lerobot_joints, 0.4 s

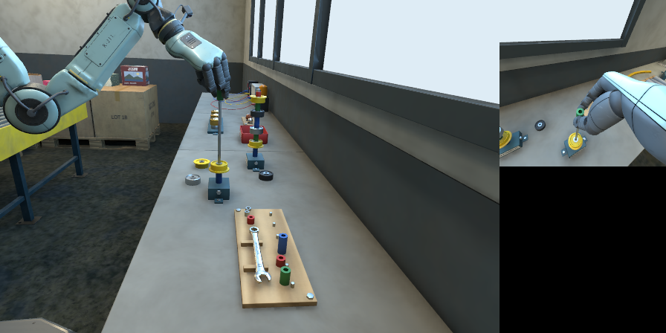R joints -17 23 116 -25 -100 64, 678 120 293, 35 30 -88, 64 -77 -1, 5, tips 20 37 149, 22 68 151, 8 53 79, -14 51 70. Torso joints 678. Camera 621 -691 394, 16 92 -35, 99 -16 5
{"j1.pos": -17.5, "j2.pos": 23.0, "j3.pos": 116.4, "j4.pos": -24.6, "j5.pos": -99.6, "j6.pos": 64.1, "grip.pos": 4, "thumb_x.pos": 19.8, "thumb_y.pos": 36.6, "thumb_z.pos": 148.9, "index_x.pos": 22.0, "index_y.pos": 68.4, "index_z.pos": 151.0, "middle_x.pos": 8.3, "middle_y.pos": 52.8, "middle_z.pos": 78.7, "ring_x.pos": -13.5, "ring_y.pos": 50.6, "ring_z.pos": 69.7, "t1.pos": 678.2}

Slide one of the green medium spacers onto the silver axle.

{"j1.pos": -17.5, "j2.pos": 18.1, "j3.pos": 112.8, "j4.pos": -24.2, "j5.pos": -91.9, "j6.pos": 67.6, "grip.pos": 0, "thumb_x.pos": 20.4, "thumb_y.pos": 43.1, "thumb_z.pos": 147.2, "index_x.pos": 22.9, "index_y.pos": 61.8, "index_z.pos": 148.7, "middle_x.pos": 8.3, "middle_y.pos": 53.3, "middle_z.pos": 78.2, "ring_x.pos": -13.6, "ring_y.pos": 50.9, "ring_z.pos": 69.0, "t1.pos": 678.2}
